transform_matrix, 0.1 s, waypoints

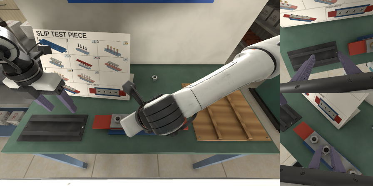R 353 27 880, 40 27 -88, 57 -82 0, 26. L 375 292 914, 0 0 -100, -8 -100 0, 80. Base. Head 0 53. Camera 144 0 1309, 61 0 -80, 0 -100 0
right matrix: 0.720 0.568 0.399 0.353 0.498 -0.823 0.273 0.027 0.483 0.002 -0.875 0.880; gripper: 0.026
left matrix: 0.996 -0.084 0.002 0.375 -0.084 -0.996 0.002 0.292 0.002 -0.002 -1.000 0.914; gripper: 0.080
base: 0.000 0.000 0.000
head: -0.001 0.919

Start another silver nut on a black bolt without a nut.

right matrix: 0.726 0.564 0.393 0.353 0.493 -0.826 0.274 0.027 0.479 -0.005 -0.878 0.878; gripper: 0.040
left matrix: 0.996 -0.090 0.003 0.374 -0.090 -0.996 0.000 0.291 0.003 0.000 -1.000 0.913
head: 0.002 0.919
